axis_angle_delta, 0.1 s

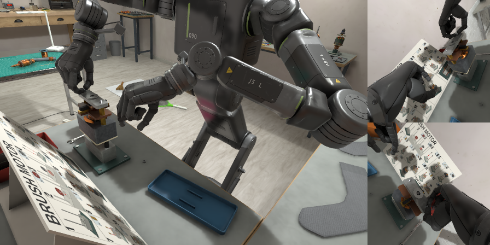R 450 -120 1023, -1 0 -100, 90 43 -1, 0, tips 18 35 106, 20 55 108, 6 45 63, -10 43 56, -22 42 51. L 439 103 1017, 25 -17 -95, -78 55 -31, 15, tips 15 -26 124, 15 -68 125, 7 -44 74, -10 -40 66, -21 -39 60. Base. Camera 694 490 1303, -64 -56 -52, -69 72 6

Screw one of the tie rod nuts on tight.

right position: -0.3 0.0 -0.1; rotation: 0.01 -0.01 -1.00 27.0; gripper: 0.0; thumb: 0.1 0.7 -0.4; index: 0.1 -0.8 -0.4; middle: 0.0 0.0 0.0; ring: 0.0 0.0 0.0; little: 0.1 -0.1 0.1
left position: 0.0 0.0 0.0; thumb: 0.0 0.0 0.0; index: 0.0 0.1 0.0; middle: 0.0 0.0 0.0; ring: 0.0 0.0 0.0; little: 0.0 0.0 -0.1
base: 0.0 0.0 0.0
